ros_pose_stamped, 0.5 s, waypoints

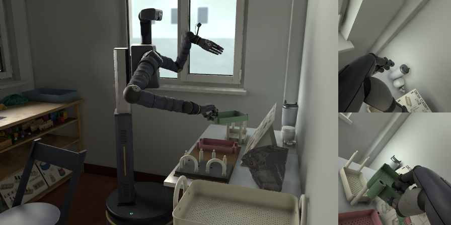R 417 -326 202, 55 24 -80, 72 35 60, 0, tips 18 43 122, 21 59 123, 5 57 122, -10 40 66, -22 39 60. L 539 115 584, 38 -86 -33, -84 -47 25, 96, tips 15 12 123, 21 -106 124, 4 -106 125, -13 -107 122, -28 -104 102. Base. Camera -30 -2039 690, 11 96 -25, 99 -11 0
right_pose: {position: {x: 0.4170, y: -0.3255, z: 0.2017}, orientation: {x: 0.506, y: 0.803, z: 0.260, w: 0.179}}
right_gripper: {position: 0.0000}
right_thumb: {thumb_x: 0.0178, thumb_y: 0.0431, thumb_z: 0.1218}
right_index: {index_x: 0.0214, index_y: 0.0588, index_z: 0.1232}
right_middle: {middle_x: 0.0046, middle_y: 0.0569, middle_z: 0.1223}
right_ring: {ring_x: -0.0097, ring_y: 0.0403, ring_z: 0.0662}
right_little: {little_x: -0.0216, little_y: 0.0391, little_z: 0.0597}
left_pose: {position: {x: 0.5394, y: 0.1154, z: 0.5837}, orientation: {x: 0.737, y: -0.347, z: 0.439, w: 0.379}}
left_gripper: {position: 0.0960}
left_thumb: {thumb_x: 0.0150, thumb_y: 0.0120, thumb_z: 0.1231}
left_index: {index_x: 0.0211, index_y: -0.1056, index_z: 0.1242}
left_middle: {middle_x: 0.0040, middle_y: -0.1062, middle_z: 0.1253}
left_ring: {ring_x: -0.0126, ring_y: -0.1069, ring_z: 0.1215}
left_little: {little_x: -0.0282, little_y: -0.1044, little_z: 0.1022}
base: {forward: 0.0000, left: 0.0000, turn_left: 0.000}

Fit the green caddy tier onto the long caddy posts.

right_pose: {position: {x: 0.5284, y: -0.2694, z: 0.2323}, orientation: {x: 0.255, y: 0.913, z: 0.299, w: 0.107}}
right_thumb: {thumb_x: 0.0196, thumb_y: 0.0633, thumb_z: 0.1113}
right_index: {index_x: 0.0205, index_y: 0.0468, index_z: 0.1180}
right_middle: {middle_x: 0.0042, middle_y: 0.0479, middle_z: 0.1167}
right_ring: {ring_x: -0.0097, ring_y: 0.0403, ring_z: 0.0663}
right_little: {little_x: -0.0214, little_y: 0.0391, little_z: 0.0598}
left_pose: {position: {x: 0.5394, y: 0.1153, z: 0.5836}, orientation: {x: 0.737, y: -0.348, z: 0.439, w: 0.379}}
base: {forward: 0.0000, left: -0.0001, turn_left: 0.000}
